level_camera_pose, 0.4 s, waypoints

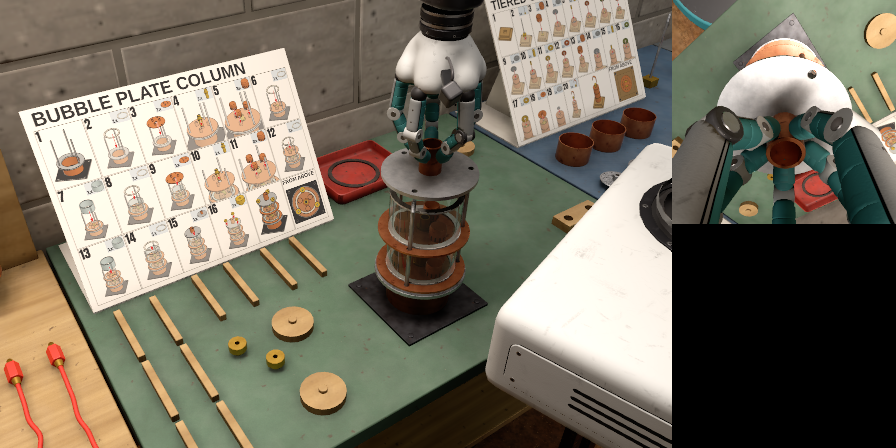R 125 418 727, 0 100 0, -55 0 83, 25, tips 0 -19 146, 19 -6 147, 13 17 147, -12 17 146, -18 -6 146. Base. Camera 679, 0 60 80, 100 0 0
R531605432500600500445500583025t500500500i500500500m500500500r500500500l500500500 B500500500

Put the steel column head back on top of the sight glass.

R531605432500600500444500583010t500513493i482506490m488484489r512486490l518506489
